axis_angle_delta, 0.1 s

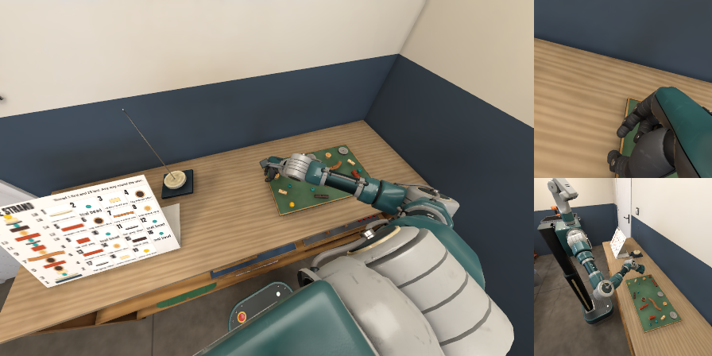R 501 -236 85, 13 35 -93, 93 -36 0, 8, tips 15 30 123, 16 63 125, 6 43 74, -10 40 66, -21 39 59. Base. Head -28 55. Camera 116 -38 688, 51 -26 -82, -46 -89 0

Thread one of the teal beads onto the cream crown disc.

position: -3.1 -4.7 0.1; rotation: 0.02 0.01 -1.00 6.6; gripper: 1.0; thumb: 0.0 -0.1 0.0; index: 0.0 0.0 0.0; middle: 0.0 0.0 0.0; ring: 0.0 0.0 0.1; little: 0.0 0.0 0.0
base: 0.0 0.0 0.0
head: 0.1 0.0
